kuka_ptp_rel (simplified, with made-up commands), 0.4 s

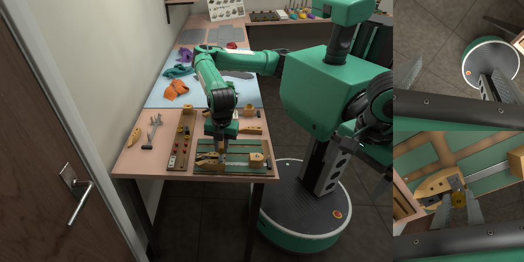R joints 103 11 -91 89 -77 91 -151, 555 53 909, 0 0 -100, -76 65 0, 22. L joints 149 73 -114 117 120 -112 46, 398 399 1058, 0 0 -100, 0 -100 0, 110. Torso joints 454. Base. Camera 828 599 1492, -25 -74 -63, -93 37 -7

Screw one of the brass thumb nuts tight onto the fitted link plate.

R: PTP_REL {A1 -0.80, A2 -0.08, A3 -0.51, A4 0.23, A5 -0.78, A6 -0.72, A7 0.18}
R: GRIP(0.0)
